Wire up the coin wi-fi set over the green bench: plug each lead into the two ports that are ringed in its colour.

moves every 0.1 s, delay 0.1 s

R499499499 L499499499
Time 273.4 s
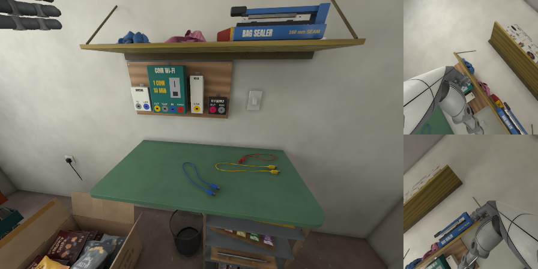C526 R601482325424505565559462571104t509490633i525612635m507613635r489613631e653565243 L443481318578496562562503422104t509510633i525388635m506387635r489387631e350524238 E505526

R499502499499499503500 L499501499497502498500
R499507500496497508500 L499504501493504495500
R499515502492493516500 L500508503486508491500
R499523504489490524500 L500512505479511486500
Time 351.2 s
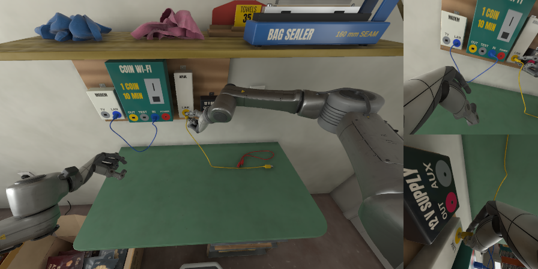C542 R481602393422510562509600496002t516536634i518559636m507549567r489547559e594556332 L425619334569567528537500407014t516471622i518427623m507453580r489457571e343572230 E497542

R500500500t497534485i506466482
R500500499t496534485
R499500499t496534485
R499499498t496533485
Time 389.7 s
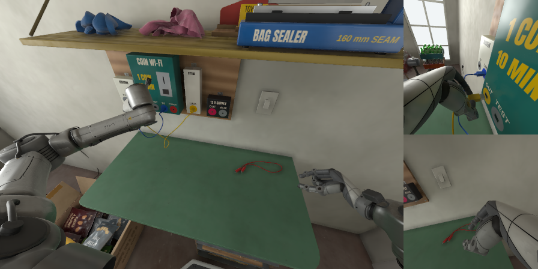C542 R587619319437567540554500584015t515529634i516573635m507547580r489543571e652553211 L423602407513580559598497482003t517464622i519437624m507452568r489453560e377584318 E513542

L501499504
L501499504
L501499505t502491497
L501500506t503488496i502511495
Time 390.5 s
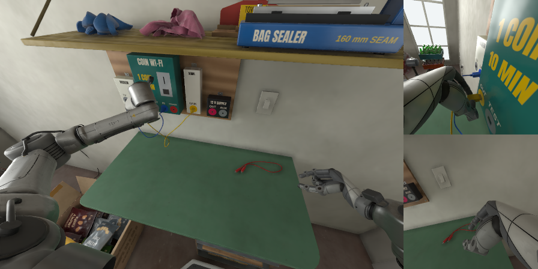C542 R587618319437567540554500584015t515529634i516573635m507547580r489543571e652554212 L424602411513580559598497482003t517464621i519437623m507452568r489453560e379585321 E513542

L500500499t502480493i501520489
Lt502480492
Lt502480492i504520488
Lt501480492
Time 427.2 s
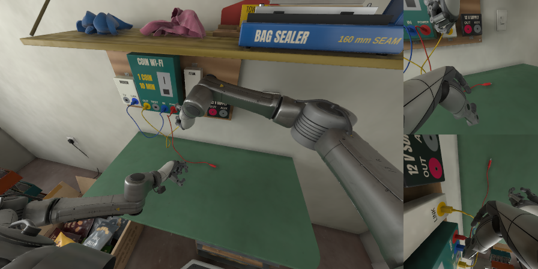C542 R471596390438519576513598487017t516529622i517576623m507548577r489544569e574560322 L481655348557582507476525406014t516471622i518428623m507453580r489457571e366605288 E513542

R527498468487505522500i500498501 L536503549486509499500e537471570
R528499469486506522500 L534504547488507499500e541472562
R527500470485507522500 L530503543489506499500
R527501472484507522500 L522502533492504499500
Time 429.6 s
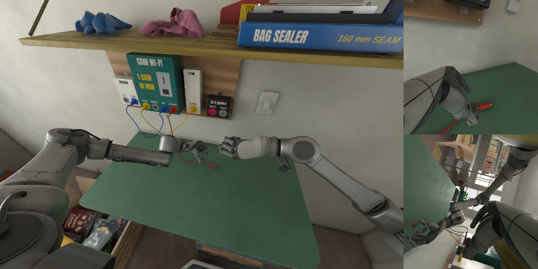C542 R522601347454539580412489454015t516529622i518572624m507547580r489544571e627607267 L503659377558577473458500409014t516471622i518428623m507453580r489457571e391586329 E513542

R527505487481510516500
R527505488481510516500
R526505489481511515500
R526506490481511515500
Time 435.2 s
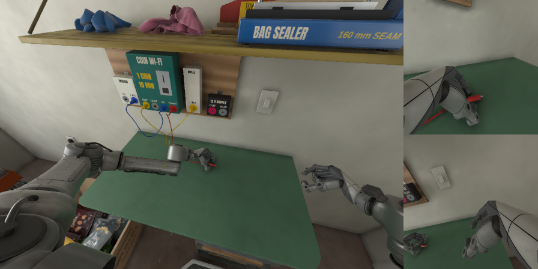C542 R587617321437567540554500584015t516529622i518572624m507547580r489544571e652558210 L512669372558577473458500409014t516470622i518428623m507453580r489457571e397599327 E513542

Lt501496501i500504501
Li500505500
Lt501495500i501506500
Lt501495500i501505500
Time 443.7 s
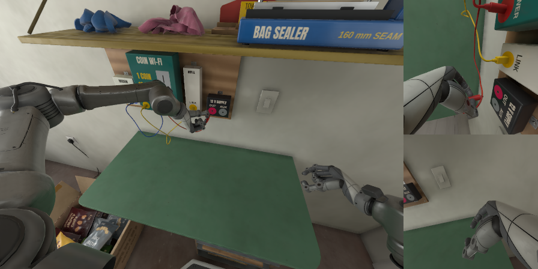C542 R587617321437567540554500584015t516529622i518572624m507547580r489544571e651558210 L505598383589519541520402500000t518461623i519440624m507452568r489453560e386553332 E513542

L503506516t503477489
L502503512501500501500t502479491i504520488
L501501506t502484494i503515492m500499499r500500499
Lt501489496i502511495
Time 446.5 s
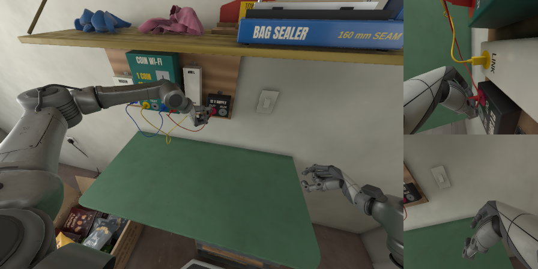C542 R587617321437567540554500584015t516529622i518572624m507547580r489544571e651558210 L509600396589520540524403496000t518461623i519440624m507451568r489453560e394557338 E513542

Lt502477490
L501499501t503476489i505522486
L501499502t503476489
L501499503t503476489i505522486
L501499505t503476489
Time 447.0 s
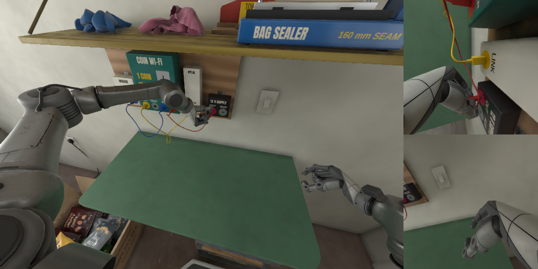C542 R587617321437567540554500584015t516529622i518572624m507547580r489544571e652558210 L509600396589520540524403496000t518461623i519440624m507451568r489453560e395557338 E513542

L502499506t503476489
L502499507t503476489
L502500509t503476489
L502500510t503476489
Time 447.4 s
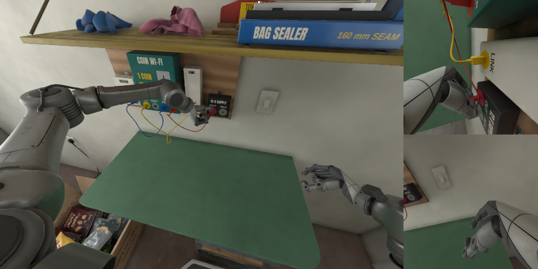C542 R587617321437567540554500584015t516529622i518572624m507547580r489544571e652558211 L509600397589520540524403496000t518461623i519440624m507451568r489453560e396557339 E513542

Lt503476489
L503500509t503476489
Lt503476489
Lt503476489
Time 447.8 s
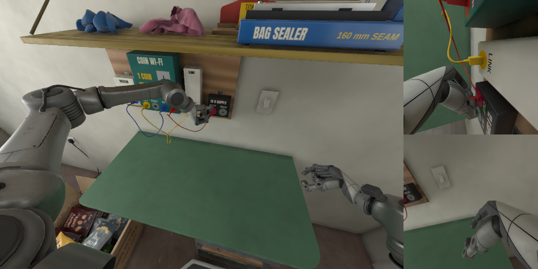C542 R587617321437567540554500584015t516529622i518572624m507547580r489544571e652559211 L510601399589520540524403497000t518461622i519440624m507451568r489453560e396558339 E513542

Lt503476489
Lt503476489
L499500500t503476489
Lt503476489
L500500501t503476489
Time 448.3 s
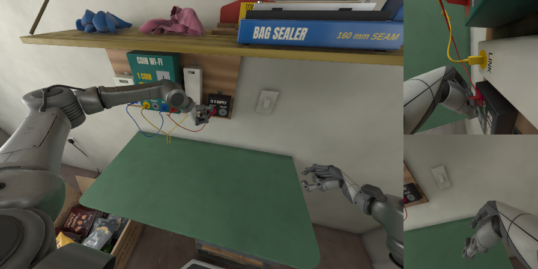C542 R587617321437567540554500584015t516529622i518572624m507547580r489544571e652559211 L510601398589520540524403496000t518461623i519440624m507451568r489453560e396557339 E513542

Lt503476489
L499499499t503476489
Lt503476489
Lt503476489
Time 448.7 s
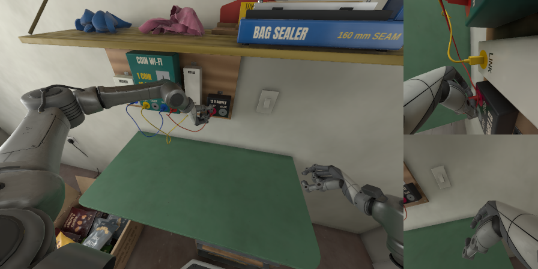C542 R587617321437567540554500584015t516529622i518572624m507547580r489544571e652558210 L509600398589520540524403496000t518461623i519440624m507451568r489453560e396557338 E513542

Lt503476489
L499499499t503476489
Lt503476489
Lt503476489
Lt503476489
Lt503476489
Lt501483492i503515490m500501502r500501502
Lt499499497i500498497m500504505r500502505
Lt498514499i498484499m499501507r501504508
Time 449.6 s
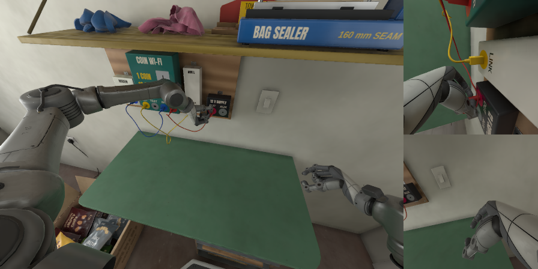C542 R587617321437567540554500584015t516529622i518572624m507547580r489544571e651558210 L509600397589520540524403496000t518461623i520440624m507451568r489453561e395557338 E513542

Lt497518500i497481500m499502509r501503507
Lt497517501i497484501m500500507r500501506
Lt499508500i498494500m500500505
Li499499500m500499502
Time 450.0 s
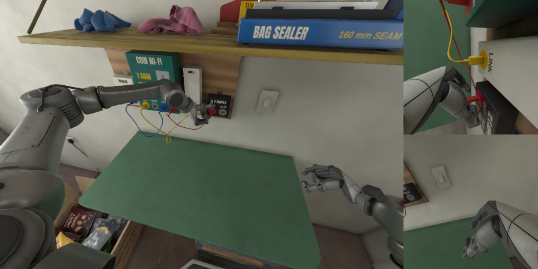C542 R587617321437567540554500584015t516529622i518572624m507547580r489544571e651558209 L509600397589520540524403496023t515477622i518422623m507454578r489457570e395557338 E513542

Lt500501500
hold
hold
L497498501
L493497502t500500501
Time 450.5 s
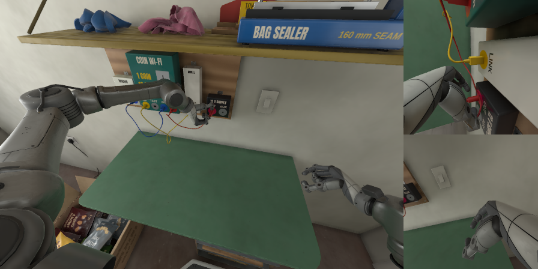C542 R587617321437567540554500584015t516529622i518572624m507547580r489544571e651558210 L509600397589520540524403496026t515479622i517420623m507453580r489457571e395557338 E513542

L487496498
L482495492t500499500
L479492483
L479489475
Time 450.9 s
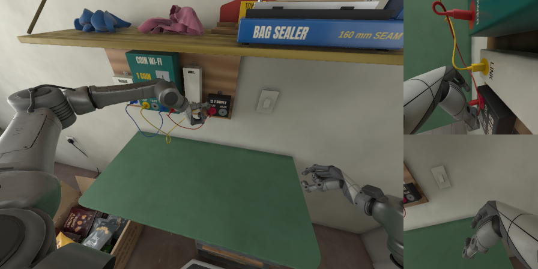C542 R587617321437567540554500584015t516529622i518572624m507547580r489544571e651558209 L503599396589520540524403496026t515479622i517420623m507453580r489457571e391556335 E513542

L480490466498500499500
L481492458497500499500
L480497452496500499500
L478502450496501499500
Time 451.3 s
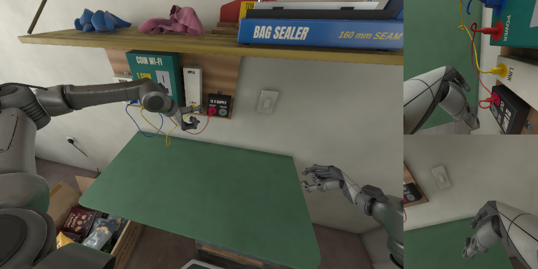C542 R587617321437567540554500584015t516529622i518572624m507547580r489544571e652558210 L495595381589520540523403499025t515479622i517420623m507453580r489457571e381552328 E513542

L475506453496501498500e473490472
L471511457
L469515467500501500500
L469518477502501501500
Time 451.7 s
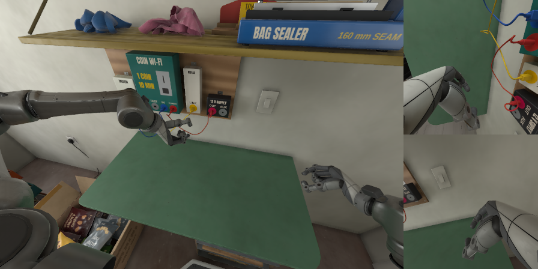C542 R587618321437567540554500584015t516529622i518572624m507547580r489544571e652558210 L484599362590520539521402503025t515479622i517420623m507453580r489457571e369547316 E513542

L474517488504501502500
L482515495505500502500
L490509499
hold
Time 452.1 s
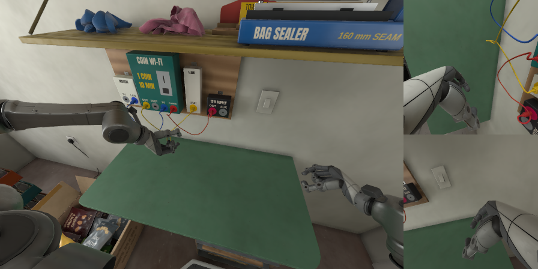C542 R587618321437567540554500584015t516529622i518572624m507547580r489544571e652559210 L474606358589520540523403497025t515479622i517420623m507453580r489457571e362546306 E513542

hold
hold
hold
hold
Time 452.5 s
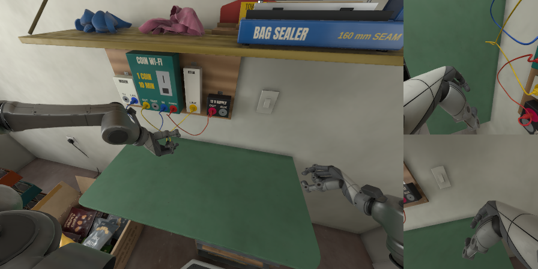C542 R587618321437567540554500584015t516529622i518572624m507547580r489544571e652559210 L474606358589520540523403497025t515479622i517420623m507453580r489457571e361546305 E513542

hold
hold
hold
hold
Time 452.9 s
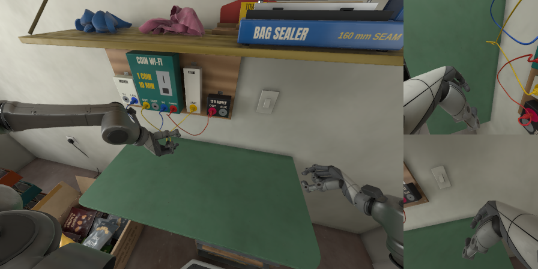C542 R587618321437567540554500584015t516529622i518572624m507547580r489544571e652559210 L474606358589520540523403497025t515479622i517420623m507453580r489457571e361546305 E513542

hold
hold
hold
hold
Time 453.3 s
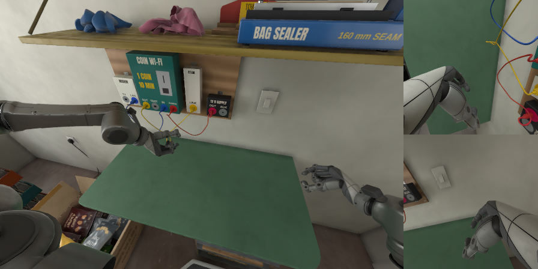C542 R587618321437567540554500584015t516529622i518572624m507547580r489544571e652559210 L474606358589520540523403497025t515479622i517420623m507453580r489457571e361546305 E513542

hold
hold
hold
hold
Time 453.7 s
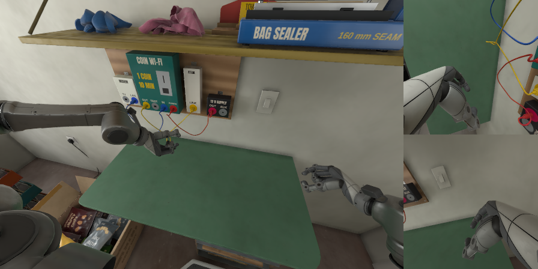C542 R587618321437567540554500584015t516529622i518572624m507547580r489544571e652559210 L474606358589520540523403497025t515479622i517420623m507453580r489457571e361546305 E513542

done
